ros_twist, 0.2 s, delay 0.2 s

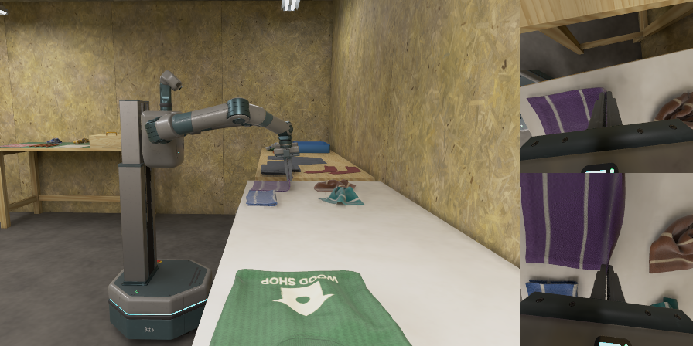R 722 -133 864, 11 -1 -99, 99 -8 11, 4. L 737 99 864, 12 -1 -99, 99 -8 12, 4. Base. Camera 586 -2059 1206, -1 99 -16, 100 1 0

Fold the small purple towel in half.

right_twist: {linear: {x: -0.105, y: 0.012, z: 0.047}, angular: {x: -0.04, y: -0.30, z: 0.00}}
right_gripper: {position: 0.004}
left_twist: {linear: {x: -0.107, y: 0.010, z: 0.047}, angular: {x: 0.00, y: -0.29, z: 0.01}}
left_gripper: {position: 0.001}
cmd_vel: {linear: {x: 0.000, y: 0.000}, angular: {z: 0.00}}
